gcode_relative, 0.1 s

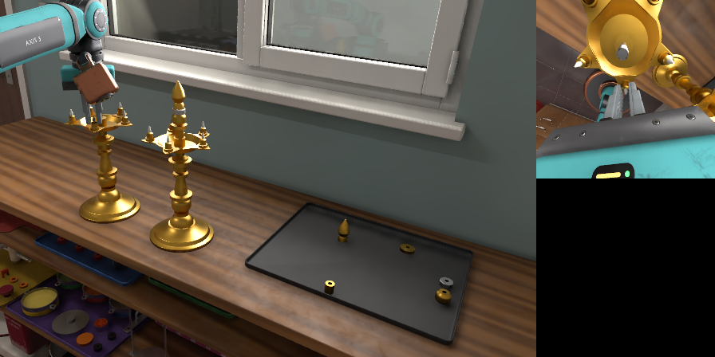R 481 -49 281, 0 -1 -100, 42 -91 0, 13. Base. Camera -474 -572 622, 90 9 -42, 13 -99 6

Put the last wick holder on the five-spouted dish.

G91 G1 X0.0 Y0.0 Z0.0 A0.0 B0.0 C0.0 S0.0
